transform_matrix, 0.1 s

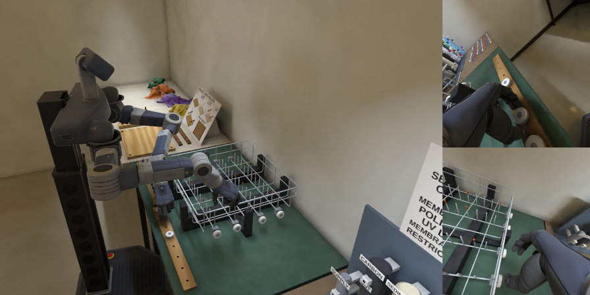R 502 -412 222, -9 22 -97, 99 -9 -12, 46, tips 15 17 124, 24 77 126, 6 77 125, -10 40 66, -21 39 60. L 267 -208 39, 0 1 -100, -8 100 1, 37, tips 15 -20 124, 23 -72 125, 6 -72 125, -10 -40 66, -21 -39 60. Base. Camera 264 -1349 986, 21 85 -48, 97 -23 0
right matrix: 0.117 0.989 -0.092 0.502 0.970 -0.094 0.222 -0.412 0.211 -0.115 -0.971 0.222; gripper: 0.046; thumb: 0.015 0.017 0.124; index: 0.024 0.077 0.126; middle: 0.006 0.077 0.125; ring: -0.010 0.040 0.066; little: -0.021 0.039 0.060
left matrix: -0.997 -0.076 0.001 0.267 -0.076 0.997 0.006 -0.208 -0.001 0.006 -1.000 0.039; gripper: 0.037; thumb: 0.015 -0.020 0.124; index: 0.023 -0.072 0.125; middle: 0.006 -0.072 0.125; ring: -0.010 -0.040 0.066; little: -0.021 -0.039 0.060
base: 0.000 0.000 0.000

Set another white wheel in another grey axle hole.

right matrix: 0.117 0.989 -0.092 0.502 0.971 -0.094 0.221 -0.412 0.210 -0.115 -0.971 0.222; thumb: 0.015 0.016 0.124; middle: 0.006 0.077 0.126; ring: -0.010 0.040 0.065
left matrix: -0.997 -0.076 0.001 0.267 -0.076 0.997 0.005 -0.208 -0.001 0.005 -1.000 0.031; gripper: 0.030; thumb: 0.015 -0.024 0.124; index: 0.023 -0.068 0.125; middle: 0.006 -0.069 0.125; little: -0.021 -0.039 0.059
